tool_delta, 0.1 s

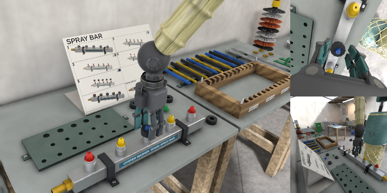R 41 502 645, 1 100 0, 67 0 -75, 54. Base. Camera 613, 3 52 85, 100 -6 0

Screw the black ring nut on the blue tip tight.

R503498503500499446500 B500500500
